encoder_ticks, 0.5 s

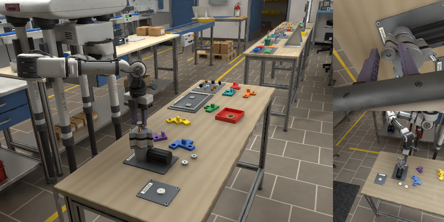R joints 83 101 -87 140 100 -84 138, 543 -65 144, -1 -1 -100, 99 16 -1, 33. Torso joints 673. Base. Camera 1315 -788 628, -60 70 -39, 76 64 -4
2987,3198,1054,3639,3181,1094,3616,33,673,0,0,2048

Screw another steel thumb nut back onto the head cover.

2965,3213,1125,3594,3241,1048,3513,33,672,0,0,2048
